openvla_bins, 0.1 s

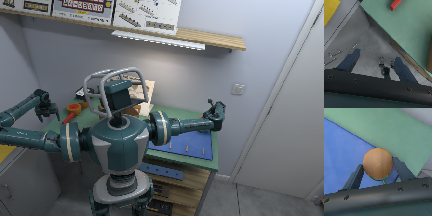R 329 82 1609, -36 44 82, 82 -27 50, 71. L -689 70 1271, -16 66 73, 94 -12 31, 83. Base. Camera 1104, 10 -80 -59

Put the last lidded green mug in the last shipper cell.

128 132 128 128 128 128 148 128 128 128 128 128 128 193 128 128 128
